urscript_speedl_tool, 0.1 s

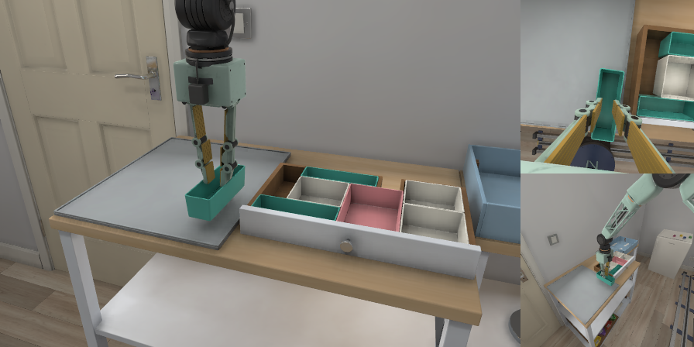R -98 381 816, 0 100 1, 93 0 -37, 33. Base. Camera 493, 0 43 90, 100 1 0

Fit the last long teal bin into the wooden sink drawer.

speedl(in_tool([0.083, 0.083, -0.169, 0.00, 0.00, 0.00]), a=5)
rq_move(207)
set_base([0.000, 0.000, 0.00])
